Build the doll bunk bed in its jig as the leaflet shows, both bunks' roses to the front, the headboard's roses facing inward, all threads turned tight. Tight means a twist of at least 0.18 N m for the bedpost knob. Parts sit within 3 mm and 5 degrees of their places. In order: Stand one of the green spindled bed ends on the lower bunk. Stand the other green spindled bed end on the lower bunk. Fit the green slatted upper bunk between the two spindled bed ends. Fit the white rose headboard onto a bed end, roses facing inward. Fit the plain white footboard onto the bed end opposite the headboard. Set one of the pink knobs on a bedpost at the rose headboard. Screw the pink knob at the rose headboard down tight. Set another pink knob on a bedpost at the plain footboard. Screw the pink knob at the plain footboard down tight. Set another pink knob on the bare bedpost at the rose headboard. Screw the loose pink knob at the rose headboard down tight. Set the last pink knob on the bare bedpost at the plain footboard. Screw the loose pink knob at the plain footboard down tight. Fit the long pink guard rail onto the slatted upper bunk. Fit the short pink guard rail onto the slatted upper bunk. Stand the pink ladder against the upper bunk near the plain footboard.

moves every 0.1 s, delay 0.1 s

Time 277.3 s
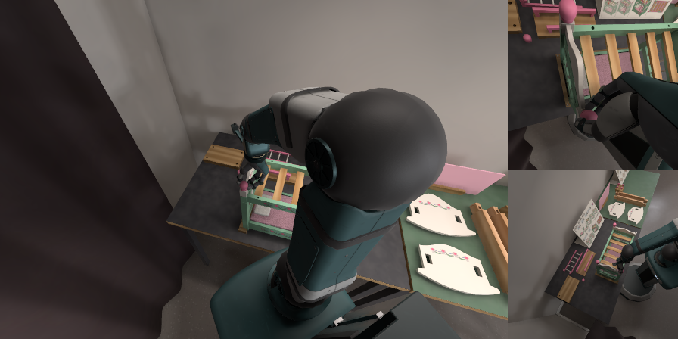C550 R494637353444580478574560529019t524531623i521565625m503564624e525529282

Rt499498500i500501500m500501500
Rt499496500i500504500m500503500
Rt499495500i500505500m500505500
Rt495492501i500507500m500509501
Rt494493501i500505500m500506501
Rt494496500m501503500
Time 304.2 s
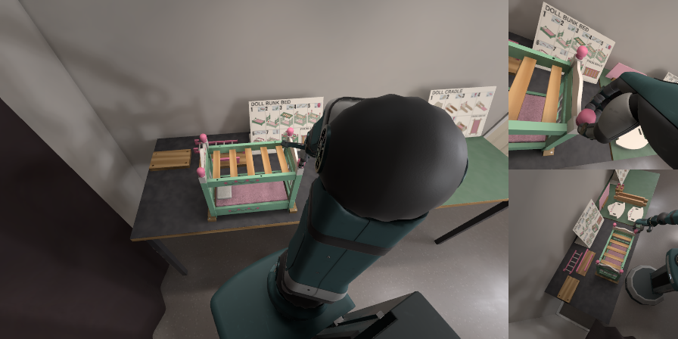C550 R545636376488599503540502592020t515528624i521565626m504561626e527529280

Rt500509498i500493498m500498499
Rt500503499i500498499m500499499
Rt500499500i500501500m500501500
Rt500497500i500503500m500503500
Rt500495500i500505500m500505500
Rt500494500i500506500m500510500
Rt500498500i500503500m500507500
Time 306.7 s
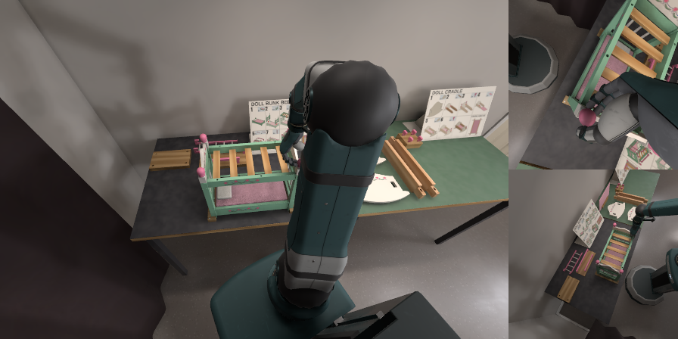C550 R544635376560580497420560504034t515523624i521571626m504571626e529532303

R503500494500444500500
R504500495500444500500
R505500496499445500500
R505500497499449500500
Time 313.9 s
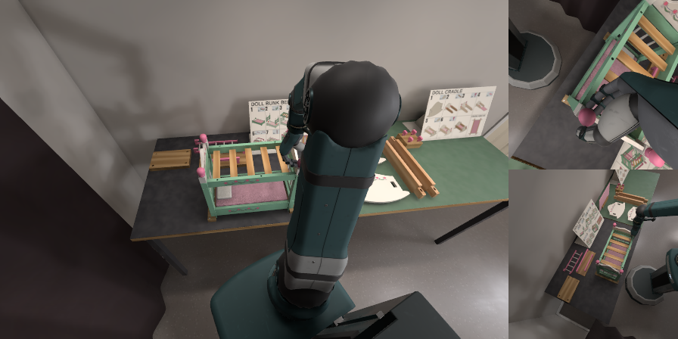C550 R544635376560580504420560495034t515522624i522571626m503570626e529532303

R504500495500440500500
R505500496500441500500
R505500497500445500500
R503500498500464500500
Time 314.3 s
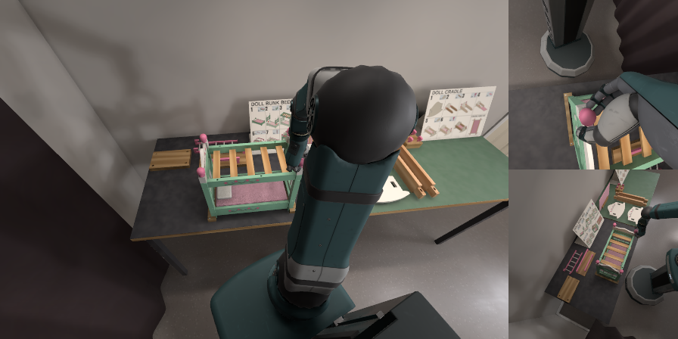C550 R544635376536580549453560436034t515522624i522571626m503570626e528530295

R501500499499486500500
hold
R500500501500500500500
hold
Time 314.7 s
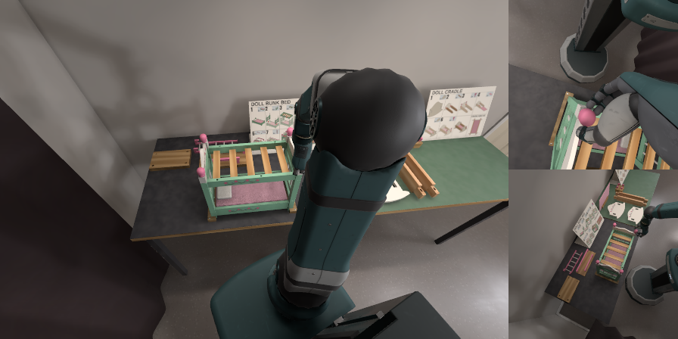C550 R544635375518580557476560424034t515522624i522571626m503570626e529530293

Rt500505500i500493499m501494499
R500501500500501500500
R500503501500502500500i500498500m500494500
R500503501500503500500t500504500m500501500
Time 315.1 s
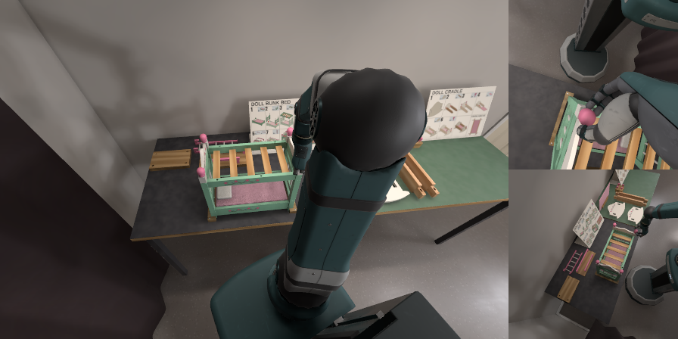C550 R544635375519580557475560424027t515526624i522569626m504567625e529530294

R500502501500506500500t500501500i499497500m500499500
R499501501500514500500t500507498i499493498m500497498
R498501501500525500500t501513496i499490497m500494498
R497500503500540500500t502515496i500490497
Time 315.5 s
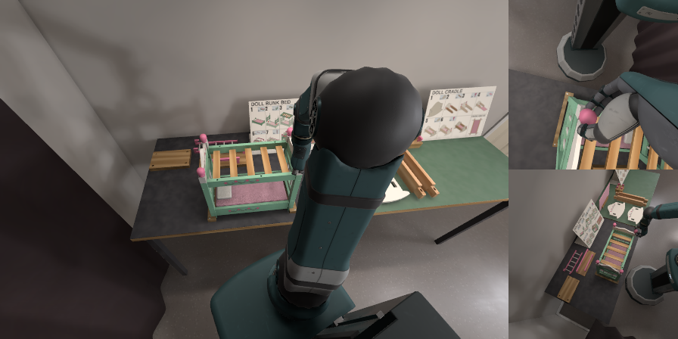C550 R544636376525580555467560427025t515527624i521567626m504566625e528530295

R496500505500553500500
R496500506500559500500i500492498m501494498
R497500507501560500500
R499500507501560500500
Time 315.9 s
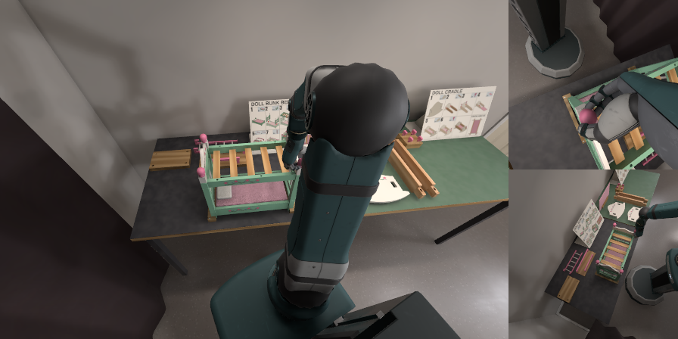C550 R544636376554580526428560465024t515528624i522566625m504566625e528531300

R500500507500561500500t501512497
R502500507500561500500t500511497i499493498m500495498
R503500506501561500500t500510497i499494498
R504500505501561500500t500509498i499495499
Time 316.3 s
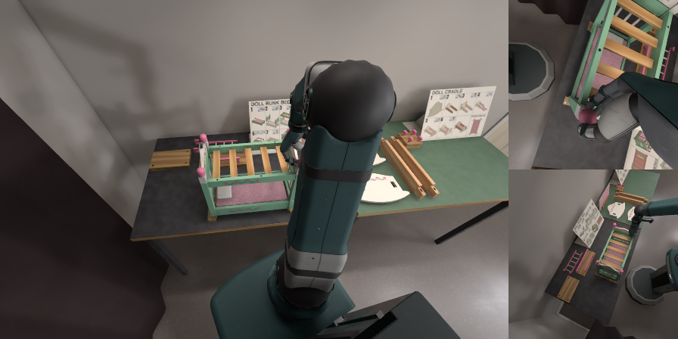C550 R544636377555580475427560532024t516527624i522566625m504566625e530534307

R505500505500560500500t501511497i499494498
R506500504500560500500t501513497i499493498
R507500502501560500500t501512497i499494498
R507499501501561500500t501513497i499493498
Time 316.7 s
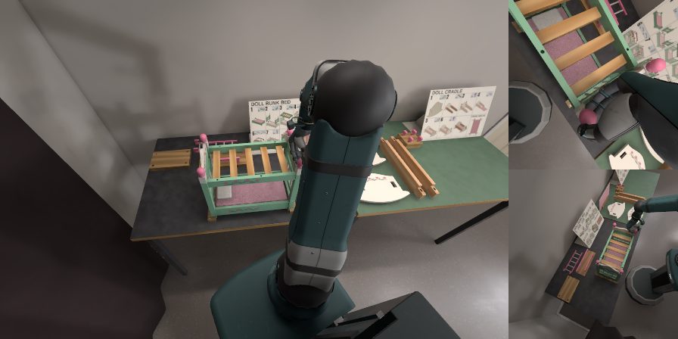C550 R544637377522580444470561574024t515527624i521565625m504566625e532535310

R507499499500561500500t501515496i500492498m500495499
R506500498500560500500
R505500497500560500500
R505500495500561500500
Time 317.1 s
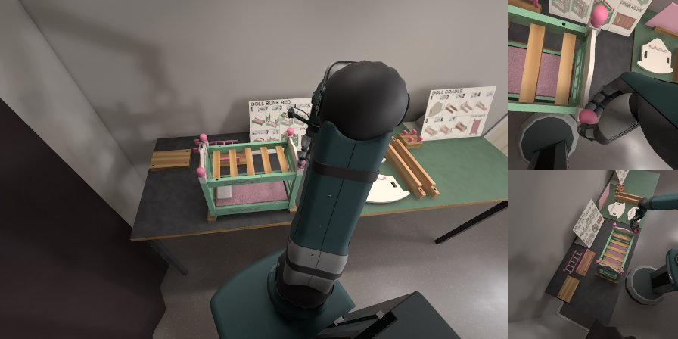C550 R545637377466580450545560566024t515527624i522565625m504565625e534534307

R504500495500561500500
R502500494500561500500
R500500494500560500500
R499500494500561500500
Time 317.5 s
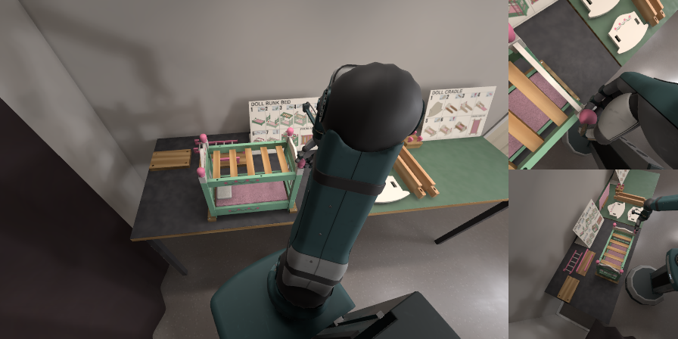C550 R546637377440580495580560507024t515527624i522565625m504565625e533532300

R498500494500561500500
R496500495500561500500
R495500496499560500500
R494500498499560500500
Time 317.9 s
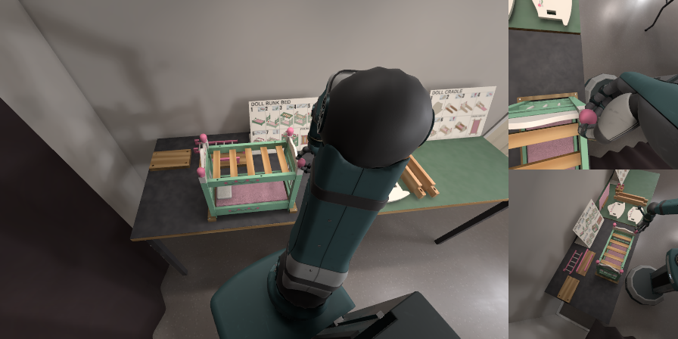C550 R545637376458580544556560443024t515527624i522565625m503566625e531530294

R494500499500557500500
R496500500500536500500
R498500500500514500500
R500500501t502512497i499494498
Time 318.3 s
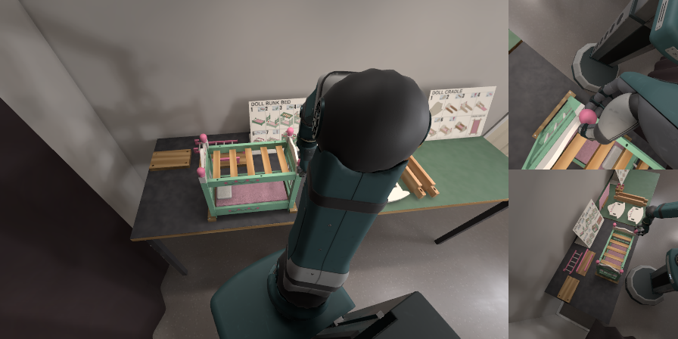C550 R545637376498580560503560420024t515527624i522565625m504566625e529530293

Rt502511497i499495498
Rt501507498i499496499m501497499
R501499500500497500500t500502500i500498500m500499500
R501498500500492500500t499499500i501500500m500501500
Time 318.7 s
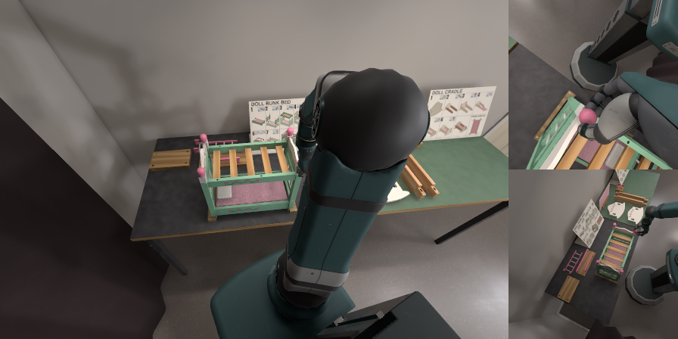C550 R545637376499580560501560420024t516527624i521566625m504566625e529530293

R503497501501482500500t499497500i501502500m500503500
R504497501501470500500t499496500i500502500m500504500
R505498502500456500500t500497500
R505499503500446500500t500499500
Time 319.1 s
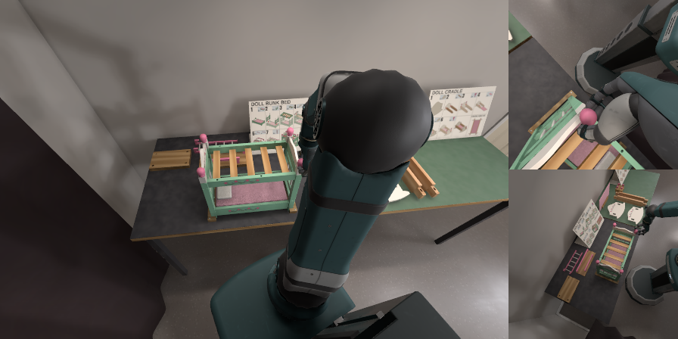C550 R545636376484580558521560423030t515524624i522570626m504569625e529530293

R504500505500441500500i500500499
R503500505500440500500
R502500506500440500500
R501500507500440500500
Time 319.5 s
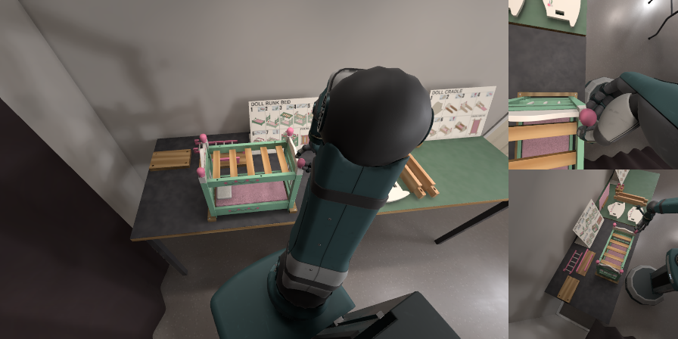C550 R545635376447580528571560462032t515523624i522570625m504570625e531531296

R500500507501440500500
R499500506501440500500
R497500505500440500500
R495500505500440500500
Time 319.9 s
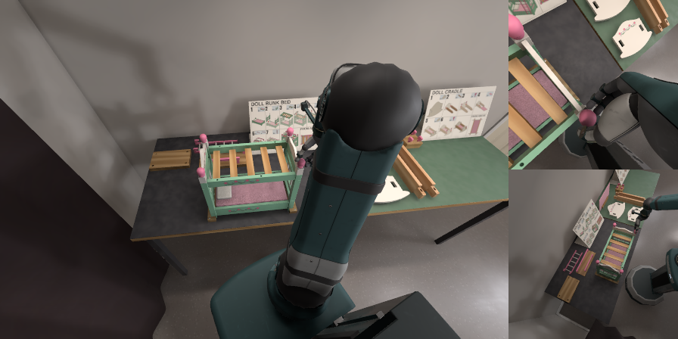C550 R545635377444580478574560530032t515523624i522570625m504570625e533532302

R494500504500440500500i499501500
R494500502500440500500
R494499501500440500500t500499500
R494500500500440500500
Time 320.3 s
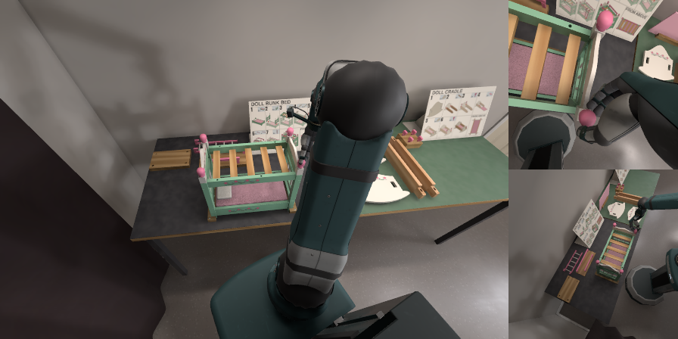C550 R545635377481580443525560576033t515523624i521571625m504570625e533534308

R494500499500440500500
R494500497500440500500
R495500495500440500500m501501500
R496500494500440500500
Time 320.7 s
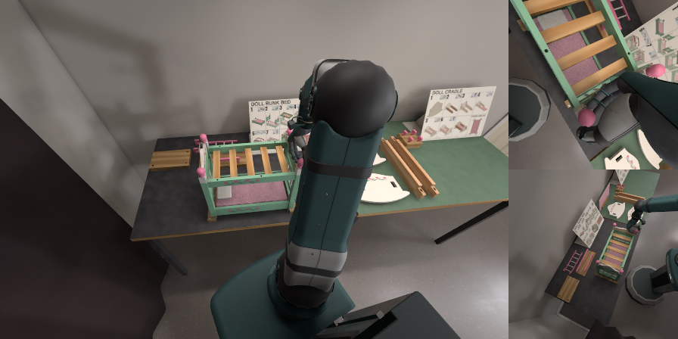C550 R544635377531580449458560568033t515523624i521571625m504570625e531534309

R497500494500440500500
R498499494500440500500
R500500494500440500500
R501500493499441500500
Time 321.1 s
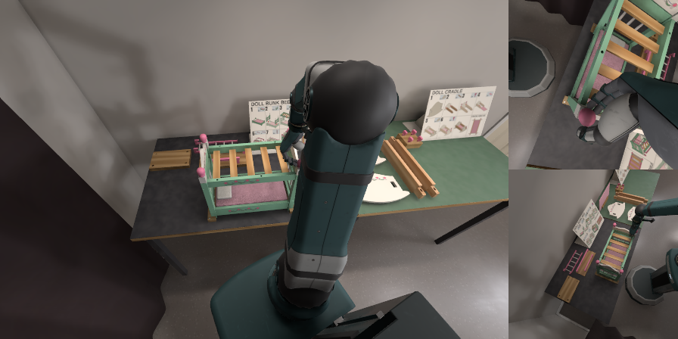C550 R544635376560580492421560512034t515523624i521571625m504571625e529533304

R503500494499441500500
R504500495500440500500
R505500496500440500500
R505499497500444500500
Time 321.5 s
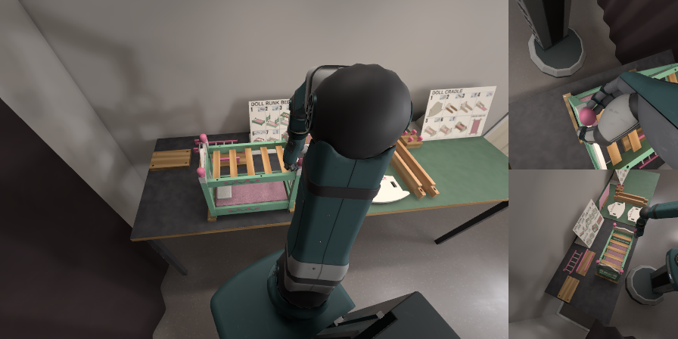C550 R544636376545580540440560447034t515523624i521571625m504571625e528531297

R503500498500464500500
R501500500500486500500
hold
hold
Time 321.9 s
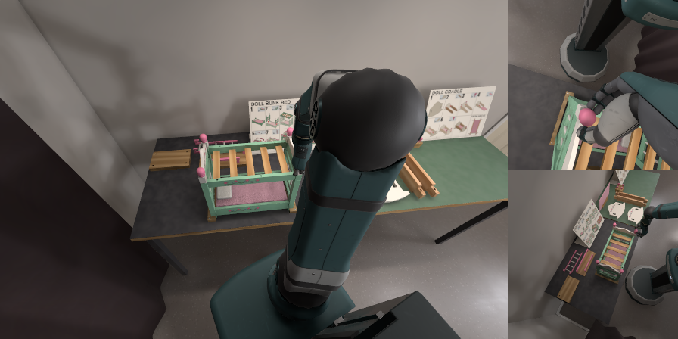C550 R544635376518580558476561424034t515523624i521571625m504571625e528530294

R500501500t500504500i500501500m500495500
R500503500500502500500
R500503500500503500500t500504500m500495500
R500502500500506500500t500503501i500501501m500501500
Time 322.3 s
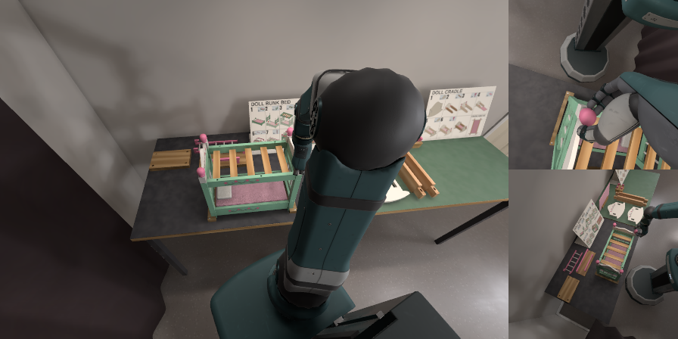C550 R544636376519580557475560424030t515525624i521572625m504568626e529530294

R499501501500514500500t500503500
R498501502500525500500t501502499i500499500m500498499
R496500503500540500500t501506498i500495499m500495499
R495500504500553500500t501510497i500493498m500494498
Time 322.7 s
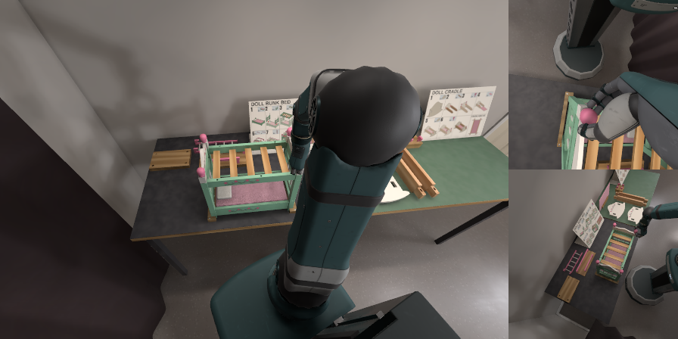C550 R544637376530580552460560431029t515527624i521573626m504568625e528530296

R496500505500559500500t501512497i500492498m500494498
R497501506500561500500t502513496m500494498
R498500506500560500500
R500500506500561500500t502514496i500495499m500493498
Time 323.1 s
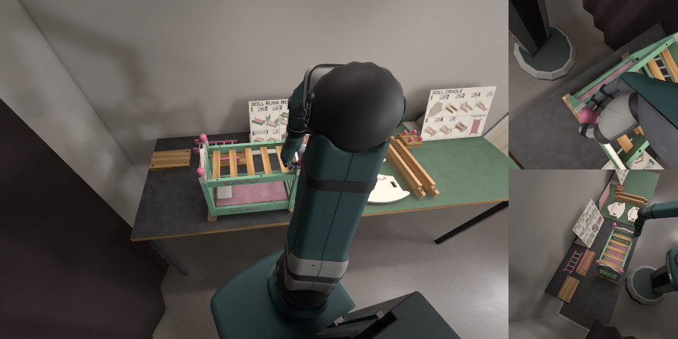C550 R544636376558580514422560481024t515528624i521568624m504567625e528532302

R501500506500561500500
R502500506501561500500t501511498i500497500m500495499
R503500506501561500500t501513497i499495499
R504500505501561500500t501514496
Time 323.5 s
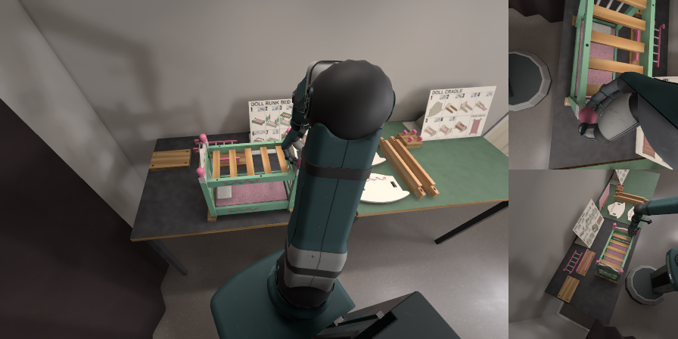C550 R544637377548580464436560547023t515528624i521568625m504565625e530534308

R505500504500561500500t502516496i499493499m500494499
R506500503500561500500i500494499
R507500501501561500500
R507500500501561500500m501495498
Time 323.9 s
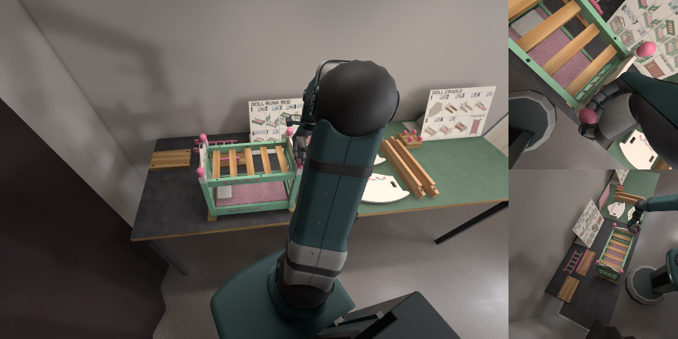C550 R544637377503579439496561579023t514528624i521567625m503564625e533535310

R506500499501560500500
R505500498500561500500
R505500497500561500500
R504500495500561500500
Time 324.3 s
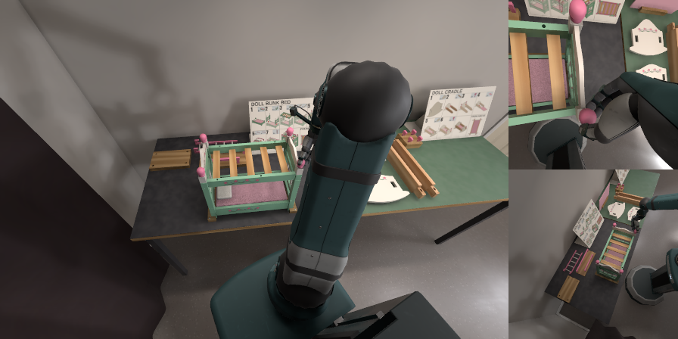C550 R545637377456580459559560554023t513528624i521567625m504564625e534534306

R502500495501560500500
R501500494500560500500
R500500494500561500500t505517495
R499500495500561500500
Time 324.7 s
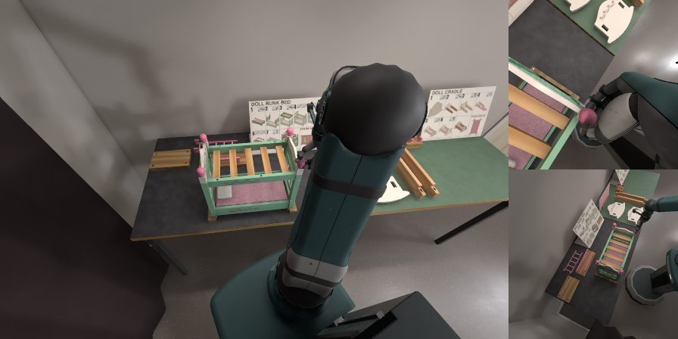C550 R545637377440580508579560490023t513528624i521567625m504564625e533531299

R497500495500560500500
R496500496500561500500
R496500497500561500500
R496501498500557500500
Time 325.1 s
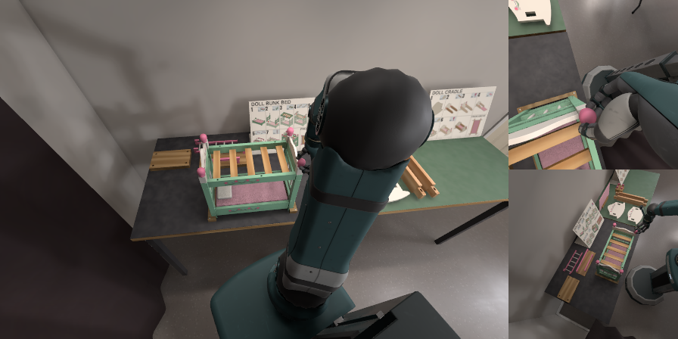C550 R545637376468580551542560432023t514529624i521567625m504564625e530530293

R497501499500536500500
R500500499499514500500
hold
R501501499500500500500
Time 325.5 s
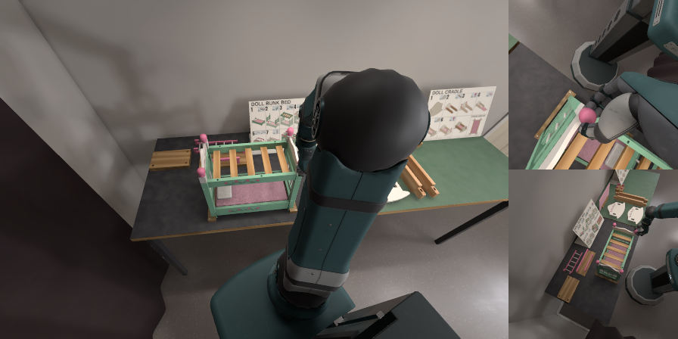C550 R545637376499580560501560420023t514529624i521567625m504564625e529530293

hold
hold
R502500499500497500500t503512497i499495499m500496499
R502499499500492500500t501504499i500498499m500499499
